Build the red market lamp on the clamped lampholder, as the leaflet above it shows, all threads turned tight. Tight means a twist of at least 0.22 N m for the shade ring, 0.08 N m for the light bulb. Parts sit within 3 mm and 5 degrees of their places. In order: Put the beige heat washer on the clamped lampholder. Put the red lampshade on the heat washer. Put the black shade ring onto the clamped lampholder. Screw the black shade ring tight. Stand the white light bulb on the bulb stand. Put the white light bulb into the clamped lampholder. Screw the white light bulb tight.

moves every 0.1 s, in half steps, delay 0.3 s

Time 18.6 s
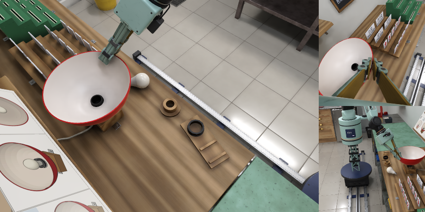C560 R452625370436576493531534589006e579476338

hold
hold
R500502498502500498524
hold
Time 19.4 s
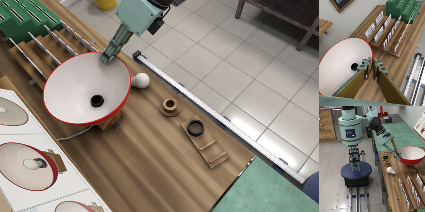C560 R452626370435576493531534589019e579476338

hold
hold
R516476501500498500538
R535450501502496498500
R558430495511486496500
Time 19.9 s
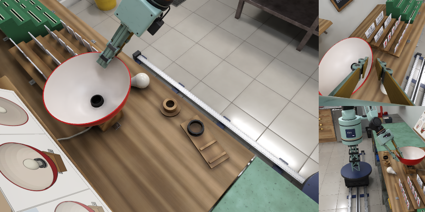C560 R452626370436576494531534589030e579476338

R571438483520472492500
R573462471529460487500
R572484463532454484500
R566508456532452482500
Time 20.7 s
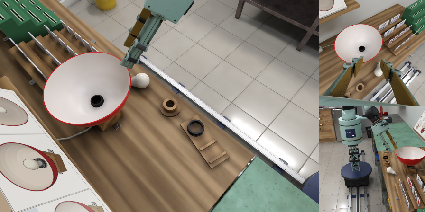C560 R476614361447585494493503600068e591455330

R579556440522450472500
R580562434520450469500
R582566433518450469500
R583568431517450467500
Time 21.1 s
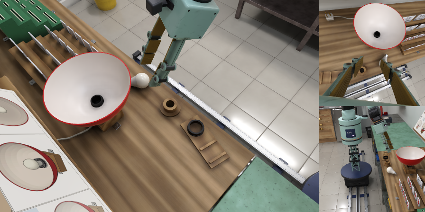C560 R491623350464593495459489590068e589453323

R582566434515450466500
R573560441512452470500
R565554448509456473500
R548546463506464479500
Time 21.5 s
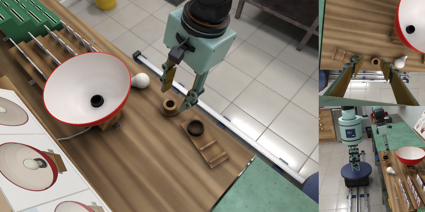C560 R507636336484599497428490569068e584456315

R530536473503474484500
R515524487500486490500
hold
hold
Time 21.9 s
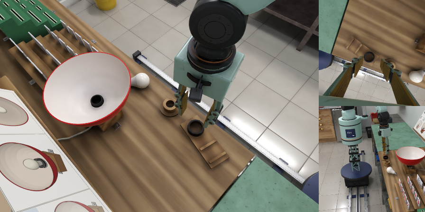C560 R517645328497600500413497549068e579459311

hold
R500520500
R500540500
R500552500
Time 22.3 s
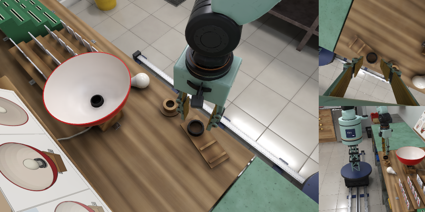C560 R518647327500600500411500546068e577462310

R500546498
R502536498
R500530500
R500516500
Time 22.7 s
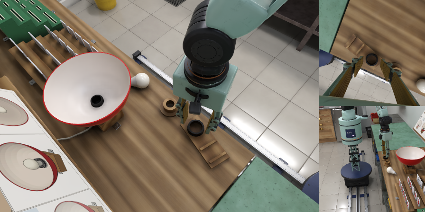C560 R518655327501600500411501546068e573468311

R500504500
hold
hold
R500500500502498500477
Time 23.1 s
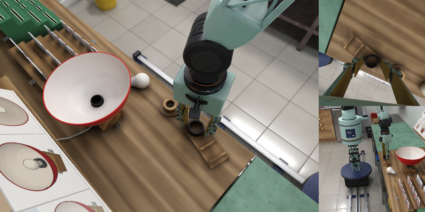C560 R518659327500600500411500546068e571471311

hold
R500500500500500500500
hold
hold
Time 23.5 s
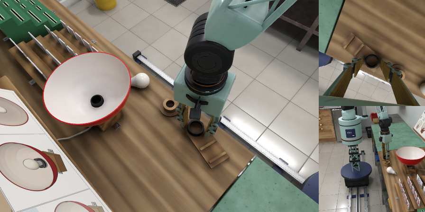C560 R518659327500600500411500545058e571471311

hold
hold
R500500500500500500490
hold
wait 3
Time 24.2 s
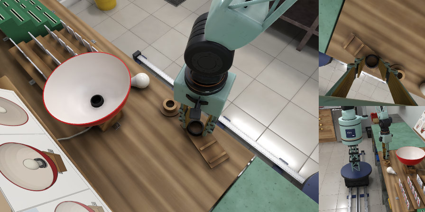C560 R518659327500600500411500545052e571471311

hold
R492470500500492500500
R481440504500480500500
R464410507500462500500
R449404512500448498500
R432400513500440498500
R426400514500438500500
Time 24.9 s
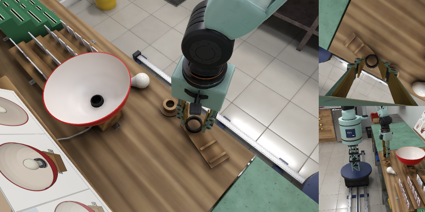C560 R515649328499600500405499532052e575465310

R417402516500438500500
R411402517500440500500
R403412518500440502500
R395422516500440502500
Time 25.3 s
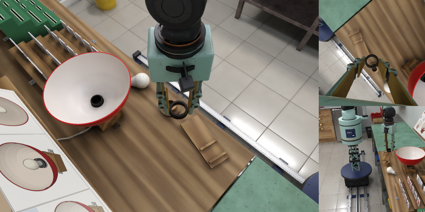C560 R500628331500600500401500489052e579459308

R386434519500440502500
R380448521502440502500
R379476525501440504500
R381500526501442506500
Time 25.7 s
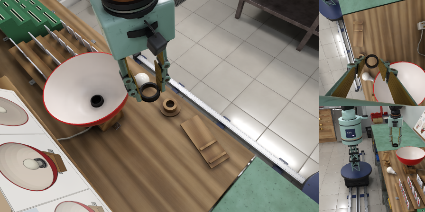C560 R479611334501600500414501449052e575464308

R393532526501446506500
R406554524501450506500
R420574521501454506500
R435592520501462506500
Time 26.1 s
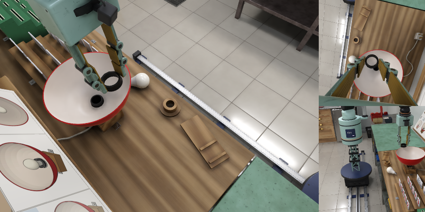C560 R456609339502600500442501419052e562486310

R454598516501472504500
R474590509501484504500
R487562504501492504500
R496530501
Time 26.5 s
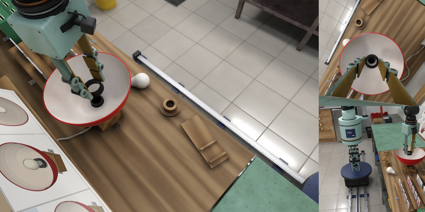C560 R443625342501600499466500406052e553513313

hold
hold
hold
R500504502
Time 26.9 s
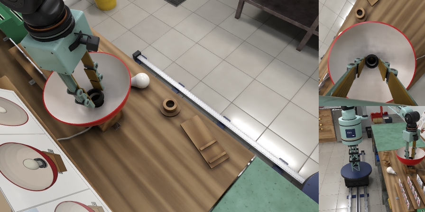C560 R442633343500600500470500405052e552517313

R500506502
R500510502
R500510500
R500510500
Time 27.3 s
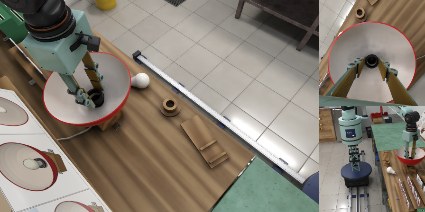C560 R442634343500600500469500405052e552517313

R500510500
R502510500
R502510500
R500508500
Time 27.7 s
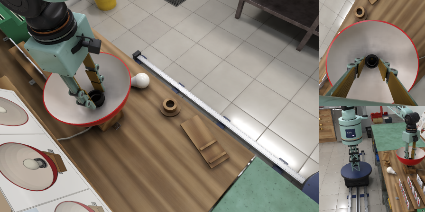C560 R442635343500600500469500405052e551518313

hold
R500500500
hold
hold
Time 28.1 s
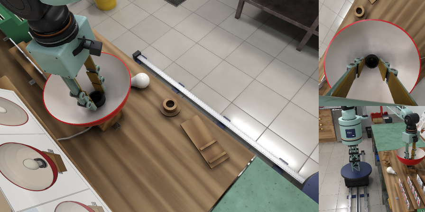C560 R442636343500600500469500405052e551519313

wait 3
R500500502500506500500
R500500502500532500500
R500500502500562500500
R500500502500578500500
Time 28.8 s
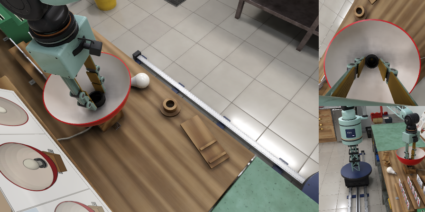C560 R442636343500600500469500405052e551519313

R500500502500580500500
R500500502500580500500
R500500502500582500500
R500500502500582500500
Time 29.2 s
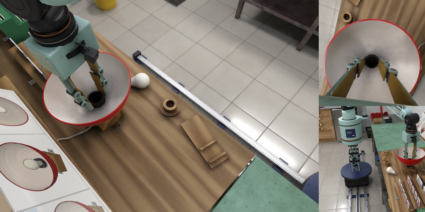C560 R442636343500600500433500426052e551519313

R500500502500580500500
R499500504500580500500
R499500504500580500500
R499500504500582500500
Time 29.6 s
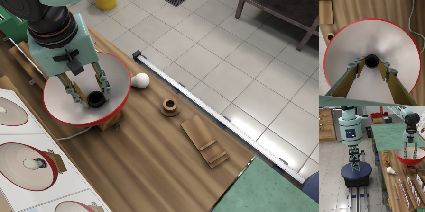C560 R442636343500600500403500475052e551519313

R499500504500582500500
R499500504500580500500
R499500504500580500500
R501500504500582500500
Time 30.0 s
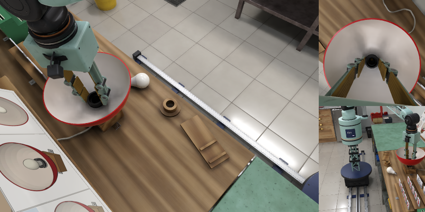C560 R442637343500600500403500524052e551520313

R501500504500582500500
R501500504500580500500
R501500504500580500500
R501500504500582500500
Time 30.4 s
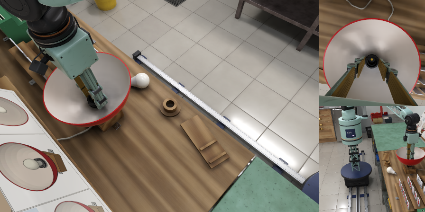C560 R441637343500600500437500578052e551520313

R501500504500576500500
R501500504500550500500
hold
hold
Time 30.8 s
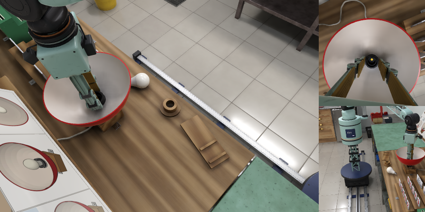C560 R441637343500600500489500599052e551520313

hold
R500500500
hold
hold
hold
R500500500
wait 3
R500500502500500500510
R502500502500496500509
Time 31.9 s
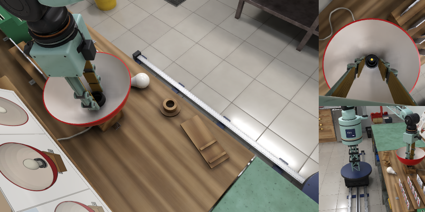C560 R441637343500600500504500600052e551520313

R502500502500484500500
R502500502500468500500
R500500500500444500500
R500500500500424500500
R500500500500414500500
R500500500500414500500
